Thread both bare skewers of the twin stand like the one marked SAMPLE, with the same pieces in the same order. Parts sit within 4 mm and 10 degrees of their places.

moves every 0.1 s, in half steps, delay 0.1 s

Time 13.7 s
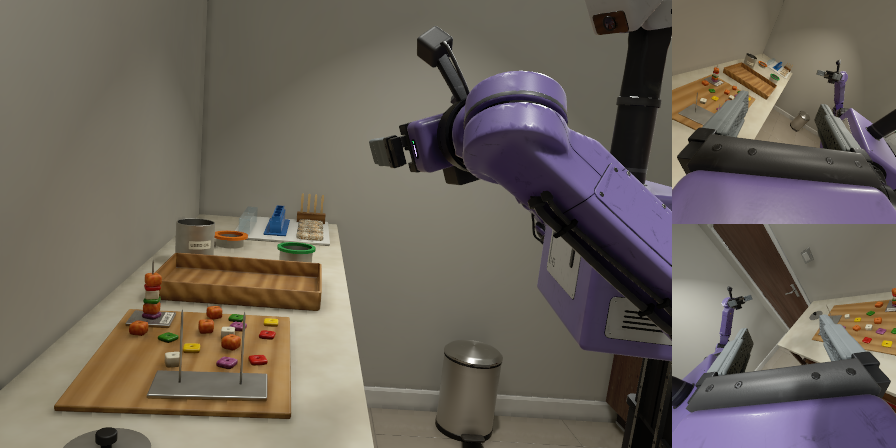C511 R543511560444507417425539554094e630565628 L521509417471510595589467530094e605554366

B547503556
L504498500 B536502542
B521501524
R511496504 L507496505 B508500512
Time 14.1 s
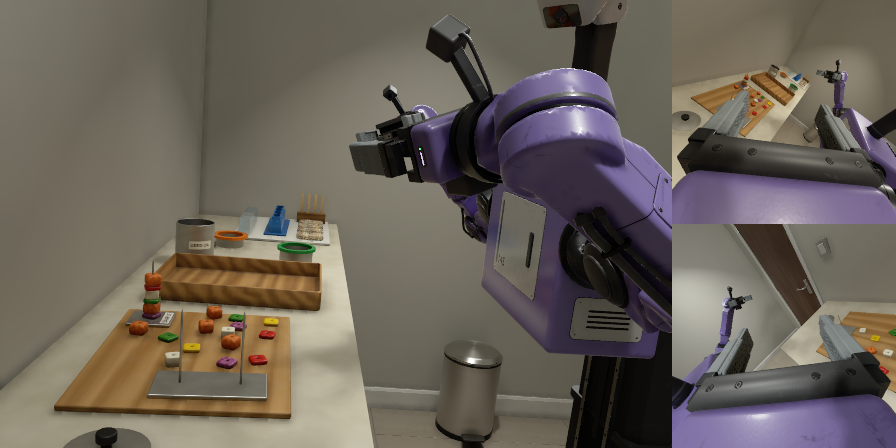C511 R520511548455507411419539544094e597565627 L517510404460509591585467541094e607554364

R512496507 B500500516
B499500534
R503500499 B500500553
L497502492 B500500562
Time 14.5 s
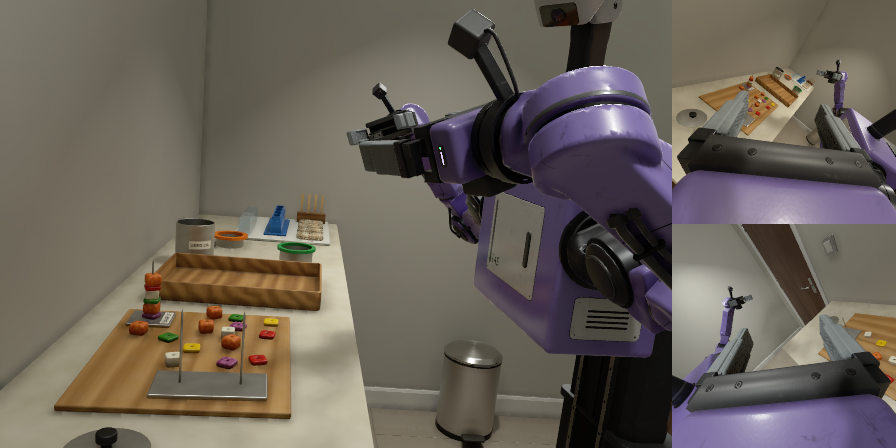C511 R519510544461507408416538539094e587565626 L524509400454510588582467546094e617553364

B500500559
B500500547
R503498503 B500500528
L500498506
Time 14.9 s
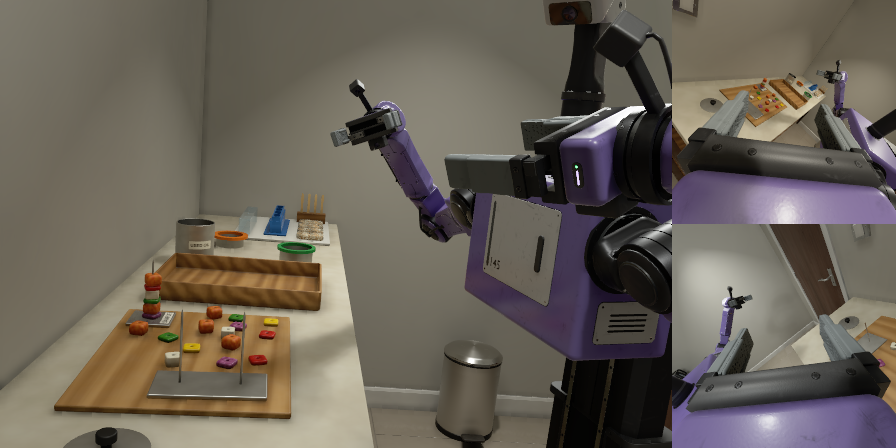C511 R512511527475507403411538526094e570565621 L539509386441509580574467558094e635553367

R498500506
L495500502
hold
hold
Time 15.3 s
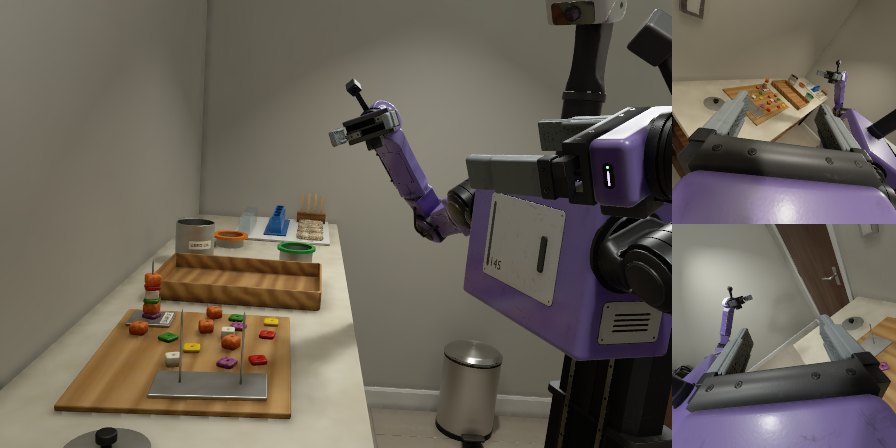C511 R512511528476507403411539525094e570565621 L539509386441510580574467559094e635553367

hold
R500500500
hold
hold
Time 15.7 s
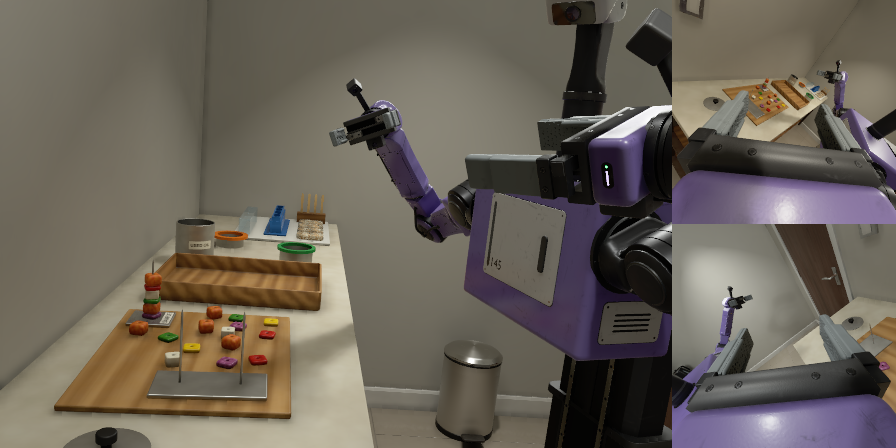C511 R512511528476507403411538525094e570565621 L539509386441509580574467559094e635553366

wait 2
R496504499503500499500
R486518492507502492500
R471536487515506484500e483480504
R455560478524512475500e469468503
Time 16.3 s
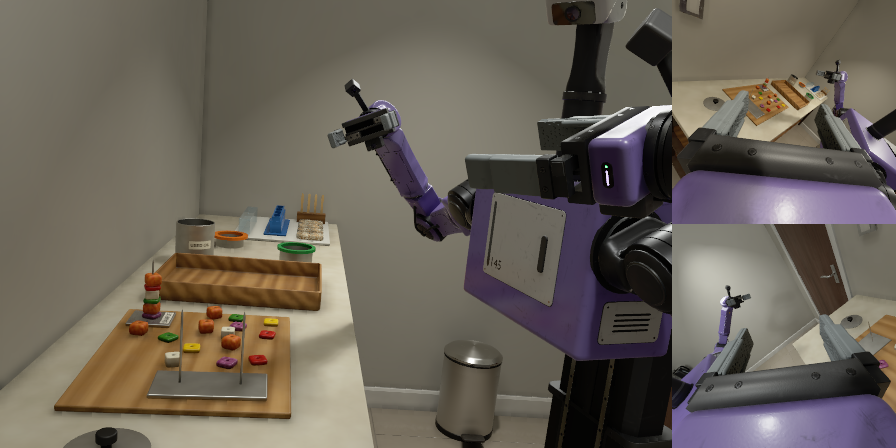C511 R510513527475511404413541527094e569563622 L540509386441509580574467559094e635553367

R438582477536518467500e457456505
R424604475545526459500e448440506
R410622483551536455500e443430504
R400636492555546457500e439420498
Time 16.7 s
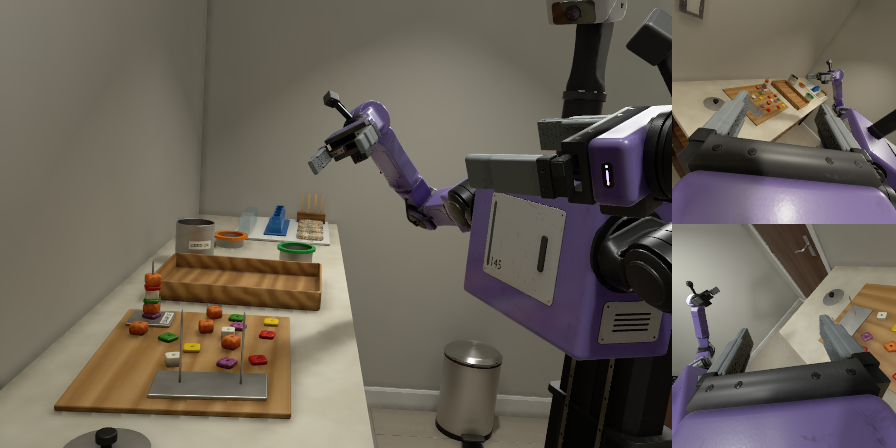C511 R496532522467543416431550552094e561555622 L540509386441509580574467559094e635553367

R395642507560556461500e433414490
R390640525561566468500
R388630541562572479500
R389612554557576492500
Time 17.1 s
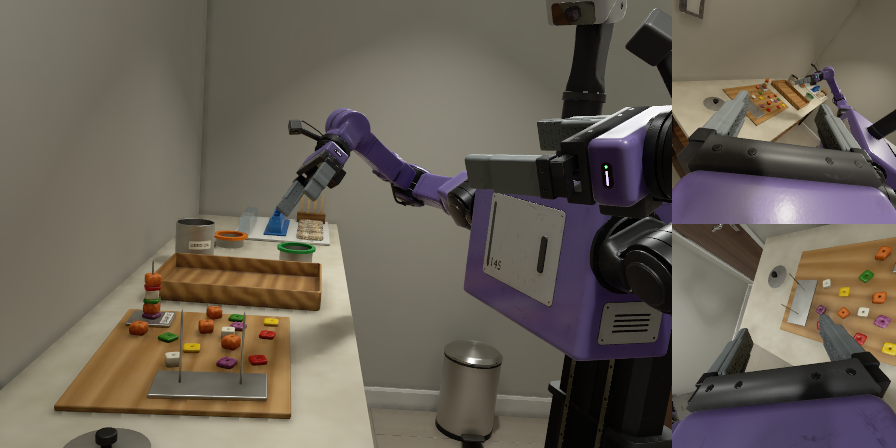C511 R480552525456571446460539583094e550541620 L539509386441509580574467559094e635553366

R393590562552576505500e436414461
R401566563546572515500
R410540562539564526500
R424520554534554530500
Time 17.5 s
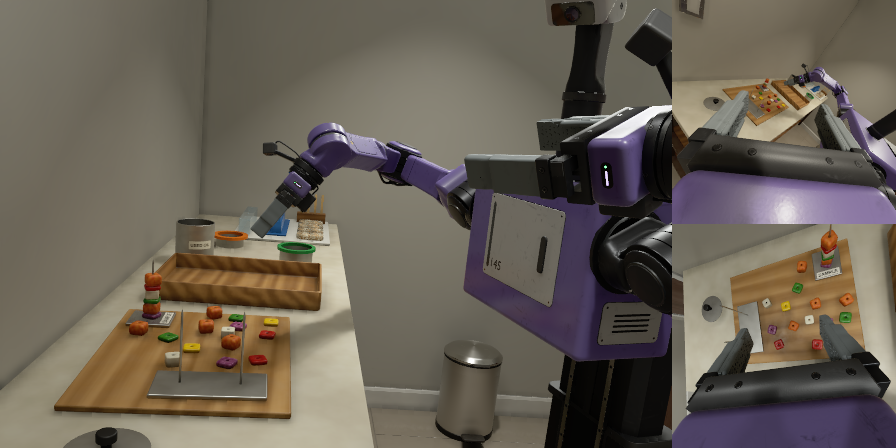C511 R462566537436577493501510600094e540527614 L539509386441509580574467559094e635553366

R436506544527542531500
R451498533519532529500e472456466
R466496521513520522500
R481496512508512514500
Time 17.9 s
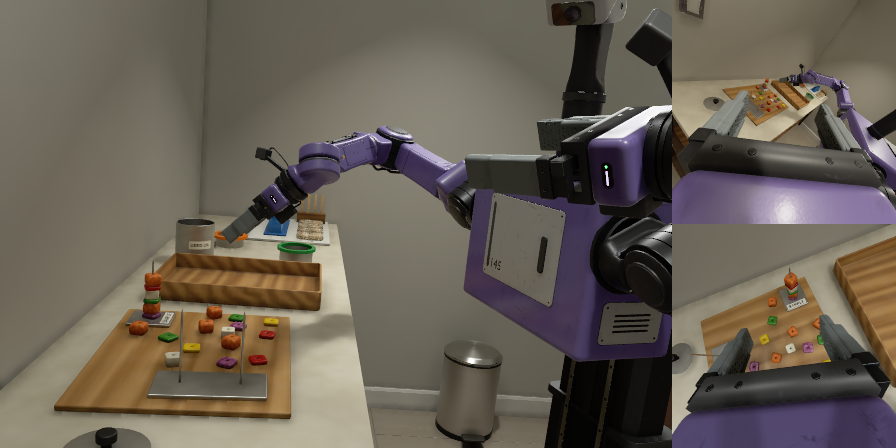C511 R454566541426566512517501598094e535520608 L539509386441509580574467559094e635553366

hold
hold
hold
R502522505500500500492
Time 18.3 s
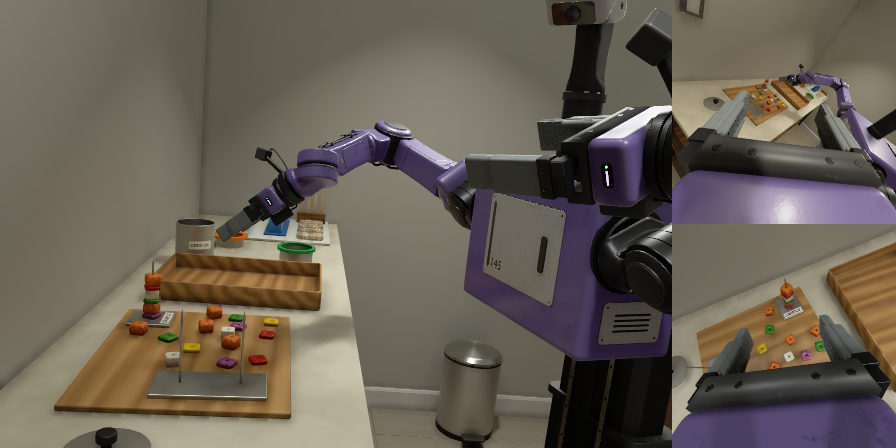C511 R453566542425564515520500598094e534519607 L539509386441509580574467559094e635553366

R504548512500500500479
R506582519
R507604526500500500487
R509618527
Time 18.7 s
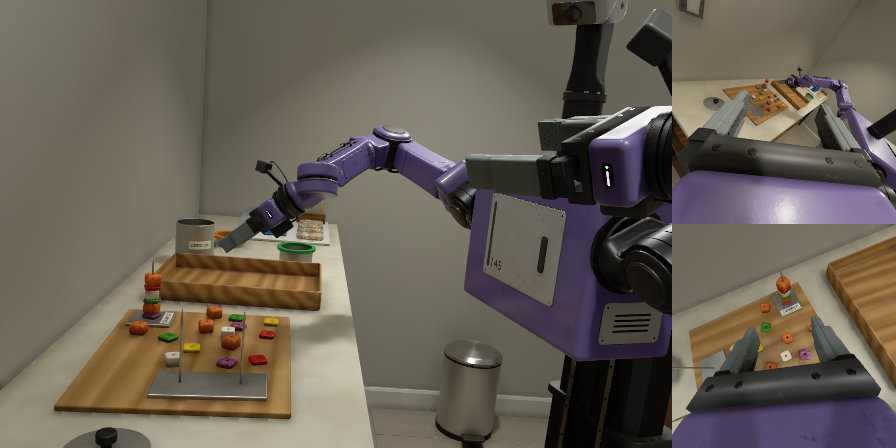C511 R453577545425564515520500598060e534523608 L540509386441509580574467559094e635553366

R510624530498500499487
R511622528
R509618527500500500494
R509598523
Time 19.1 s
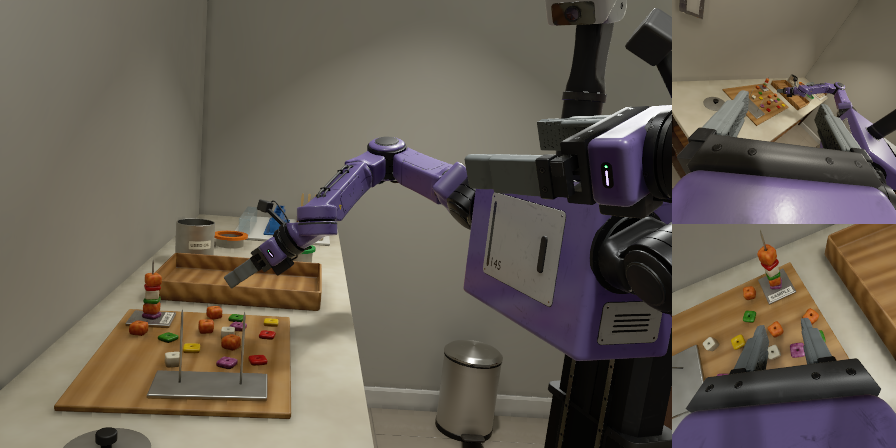C511 R455597549425564515520500598041e533529609 L540509386441509580574467559094e635553366

R506576517
R505544510
hold
hold
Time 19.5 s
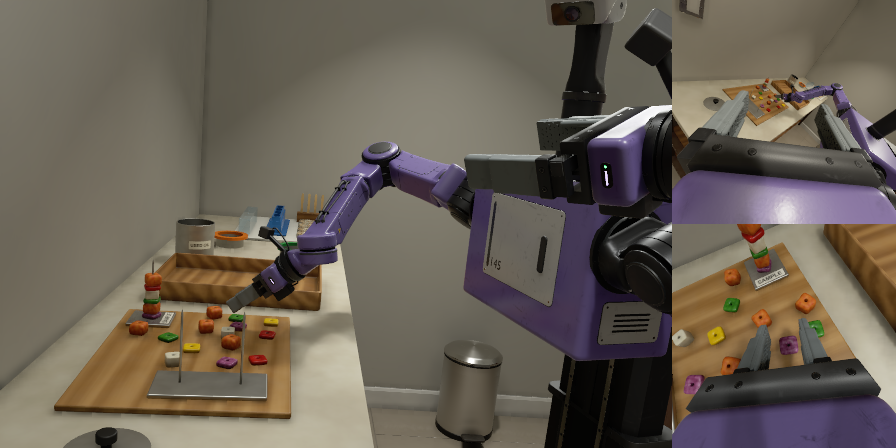C511 R456607552425564515520500598041e532532609 L539509386441510580574467559094e635553366

R500500500
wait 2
R500522500
R501544498498498499496
R503558499
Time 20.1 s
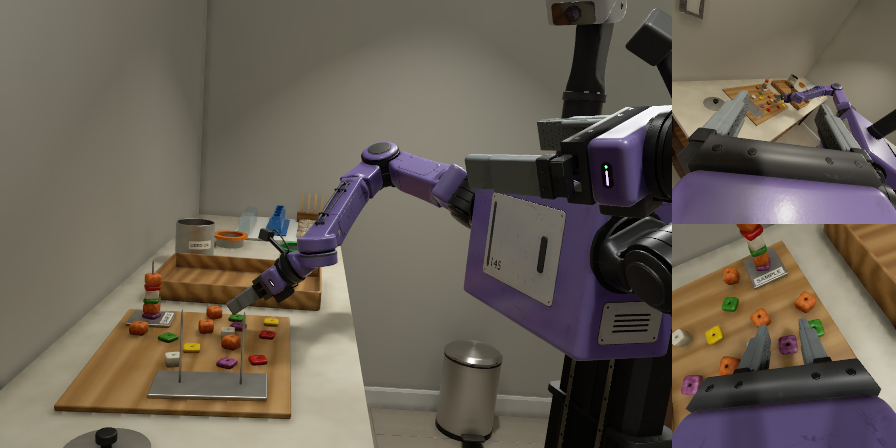C511 R456610552425564515520500598037e530532608 L540509386441509580574467559094e635553366

R501552498500498500496
R500534500
R500516500500500500496
hold
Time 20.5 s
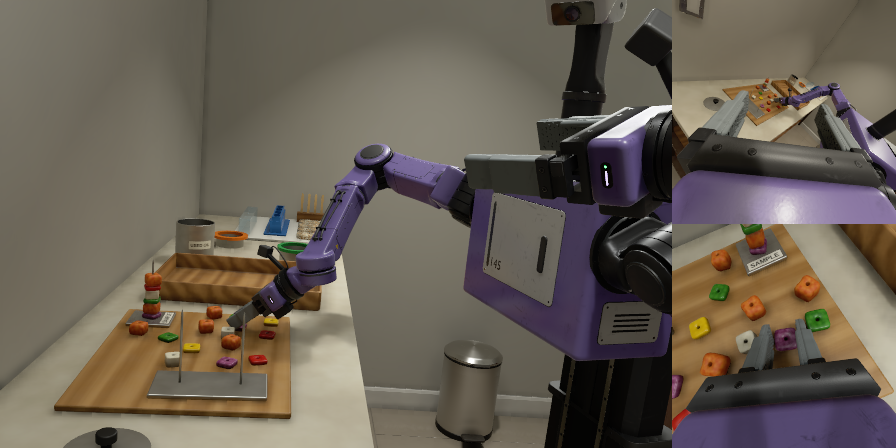C511 R456617552425564515519500598031e527533605 L539509386441509580574467559094e635553366

hold
R500502500500500500496
hold
hold
hold
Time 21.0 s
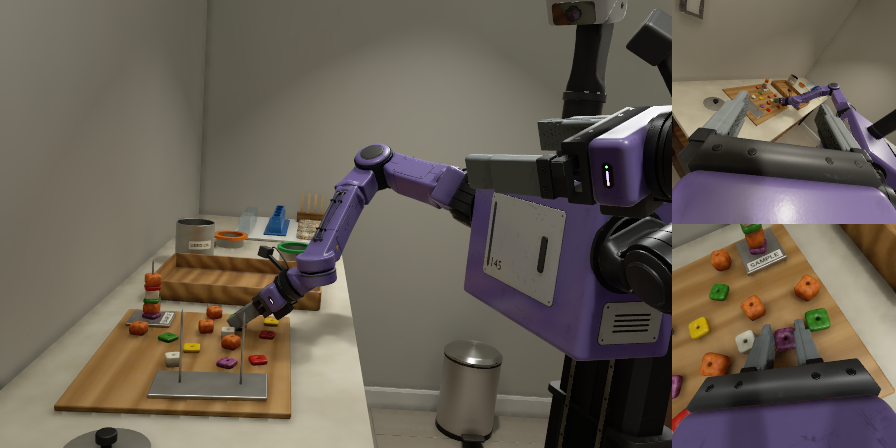C511 R456617552425564515519500598030e527534605 L540509386441509580574467559094e635553366

R501476498500500500506
R503448493500498500500
R505418465500494500500
R512410436500490500500
R517416404500486500500
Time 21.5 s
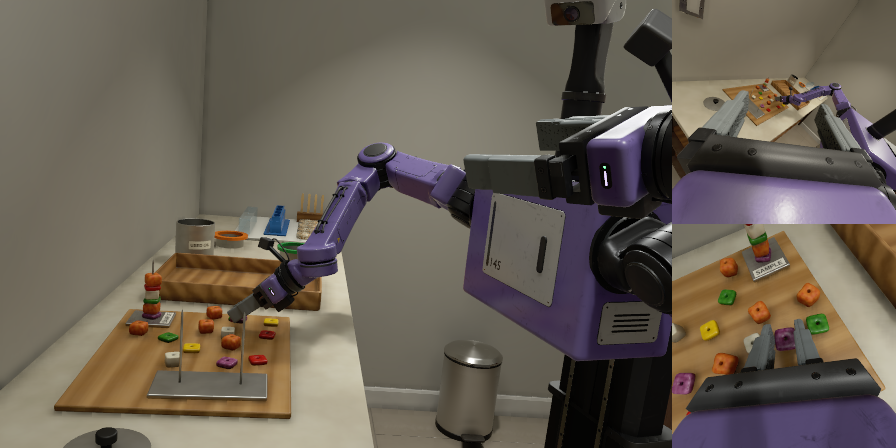C511 R456608549424564513517500598030e530531607 L539509386441509580574467559094e635553366

R520430386500486500500
R520440375500484500500
R521444371500484500500
R521444371500482500500
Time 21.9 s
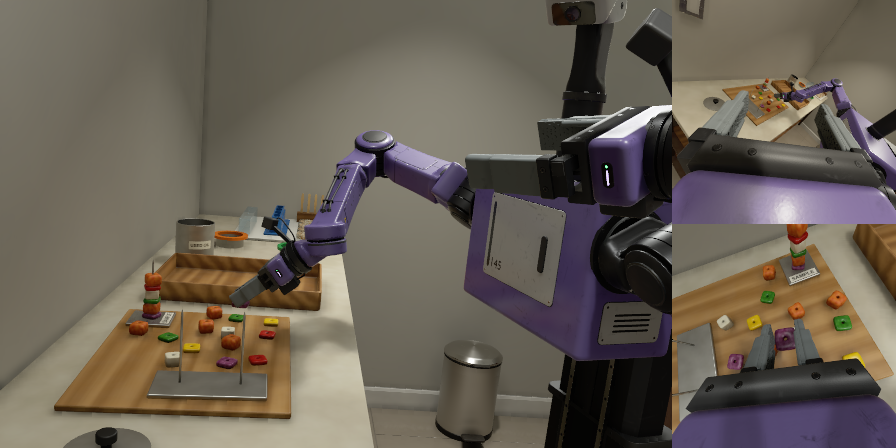C511 R459596530423564507509500600030e522522596 L539509386441509580574467559094e635553366

R523442372500482500500
R522442374498484499500
R523444372498484499500
R521450371498484499500
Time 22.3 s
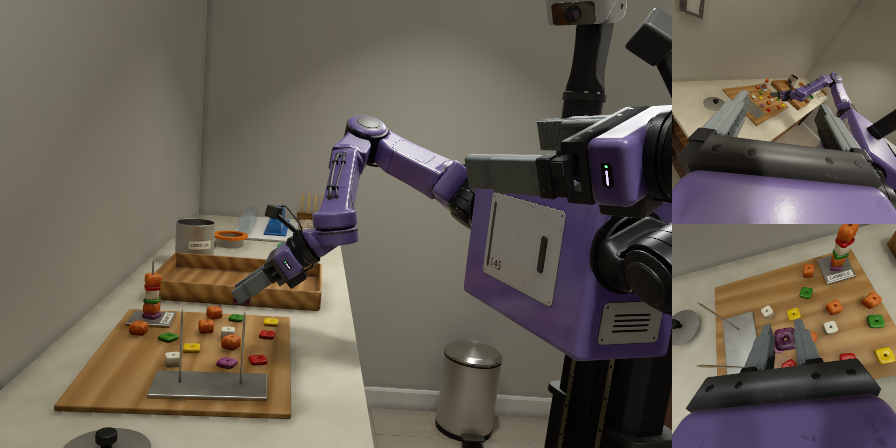C511 R463587508423564500500500600030e516515582 L540509386441509580574467559094e635553366

R522458374500484500500
R519476389500486500500
R516492414500490500500
R509502448
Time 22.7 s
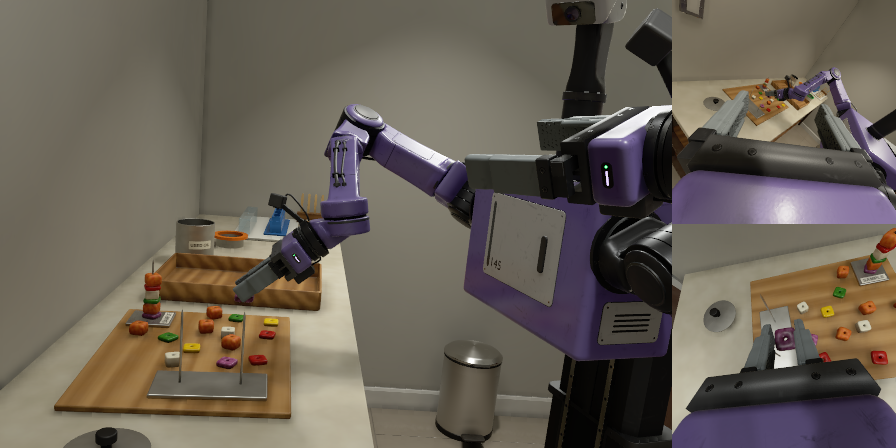C511 R467580488424564493491500600030e512512567 L540509386441509580574467559094e635553366

hold
hold
hold
hold
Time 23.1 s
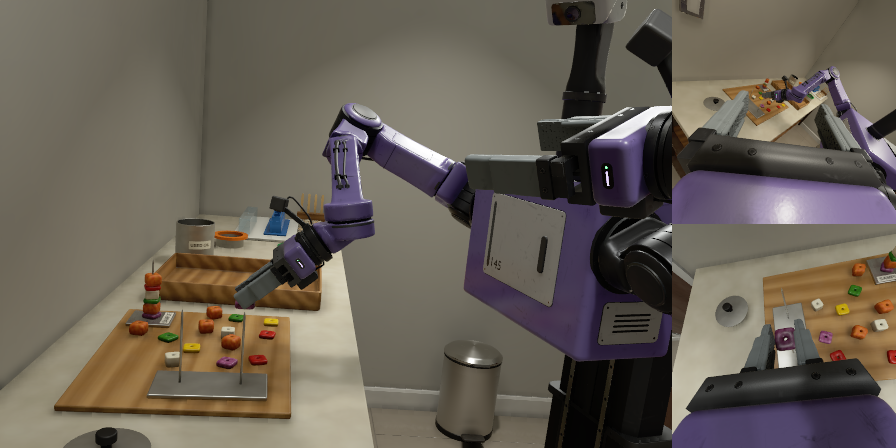C511 R468581483424564492490500599030e512512565 L539509386441509580574467559094e635553366

hold
R499502502
R499506504
R498512506
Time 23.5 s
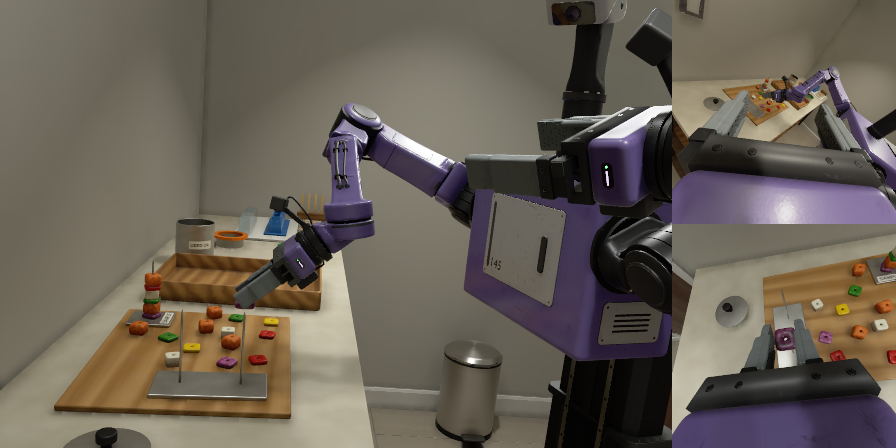C511 R467581483424564492490500599030e512512565 L539509386441509580574467559094e635553366

R499518504
R499526502
R500532500
R500544500
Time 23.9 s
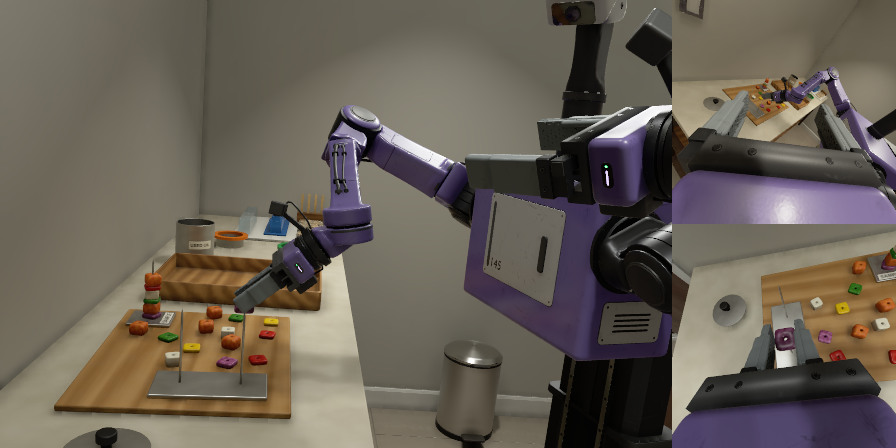C511 R467585484424564492490500599030e511514564 L539509386441509580574467559094e635553366

R500560500
R498576499501500498500
R500586500
R500588500
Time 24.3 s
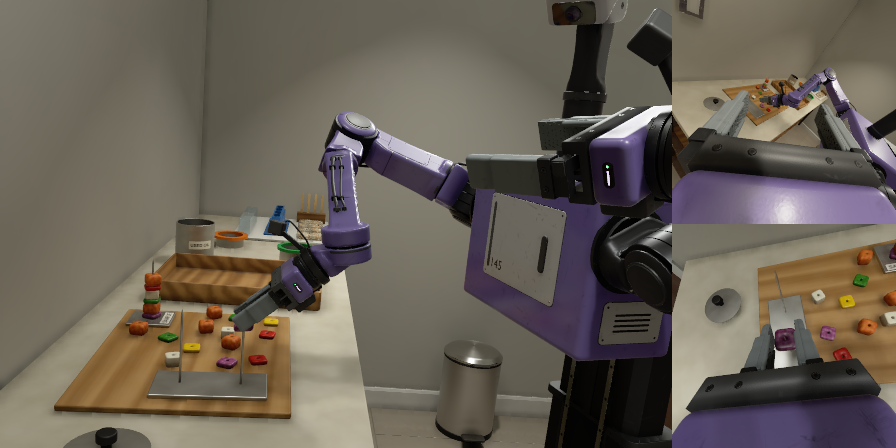C511 R467596484424565492490500599030e508519561 L540509386441509580574467559094e635553366

R500588500500502500500
R502584501
R502576501
R502558501
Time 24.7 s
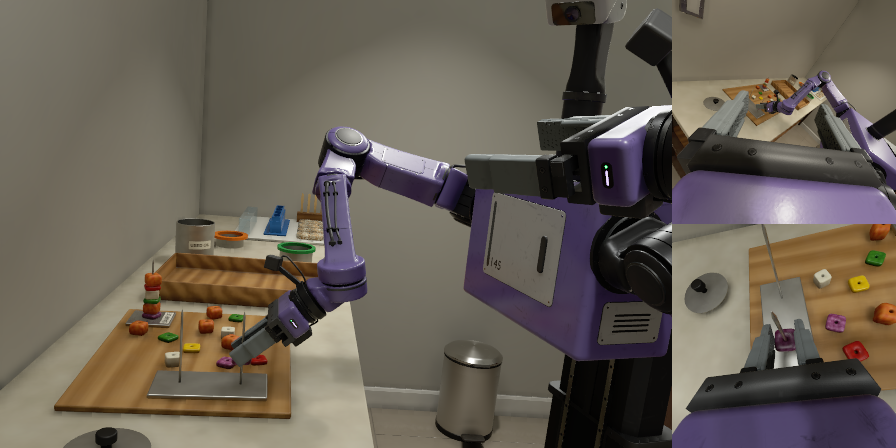C511 R467609484424565493491500600030e506527557 L540509386441509580574467559094e635553366

R500534500503500499500
R500514500503500499515
R501504498
hold
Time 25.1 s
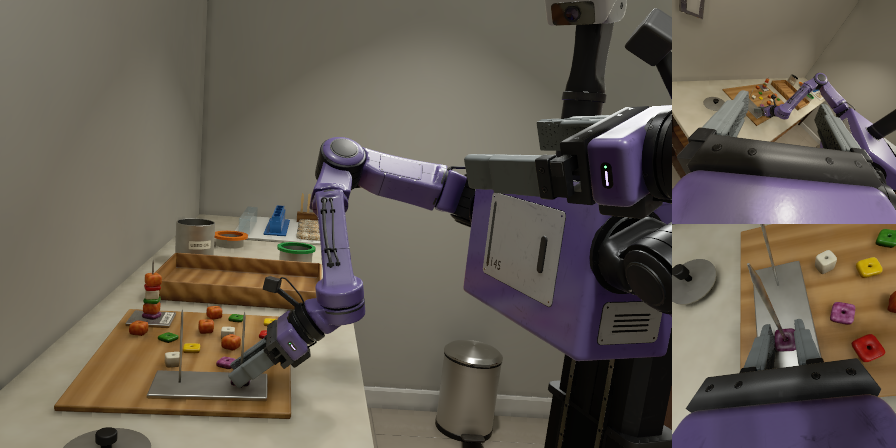C511 R467615484424565494491499600045e505529555 L539509386441509580574467559094e635553366

hold
hold
hold
R526488504500502500500
R555476506
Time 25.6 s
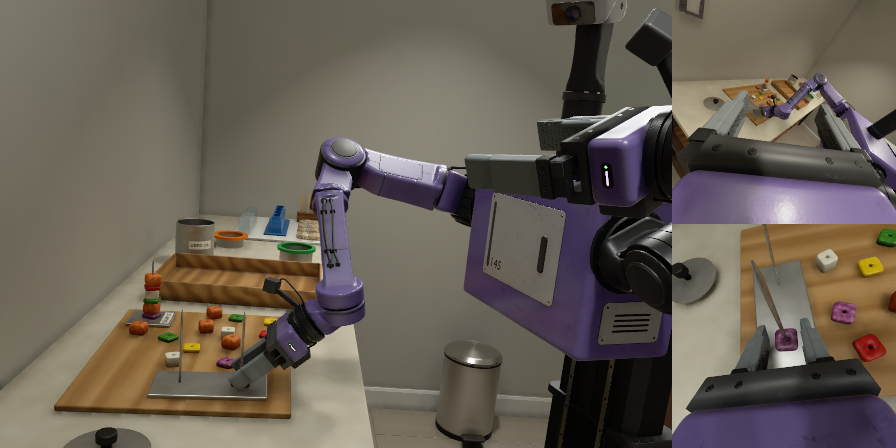C511 R468615484424565494491499600045e505529555 L539509386441509580574467559094e635553366

R592460511
R603452522500502500500
R558456545500506500500
R489468569500512500500
